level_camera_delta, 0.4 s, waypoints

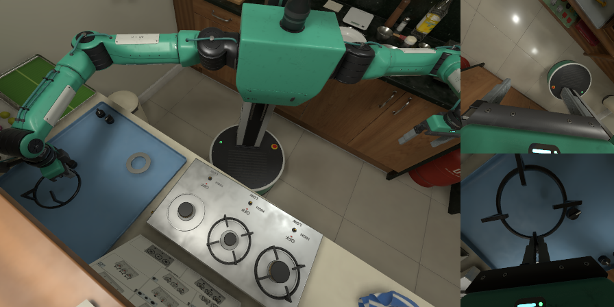R -508 708 271, -1 100 1, -61 -1 79, 6. L 711 587 375, 0 100 0, -100 0 5, 110. Base. Camera 833, 6 89 46, 100 -7 0

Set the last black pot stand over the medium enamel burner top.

R643471481500452499494 L500500500500500500500 B500500500
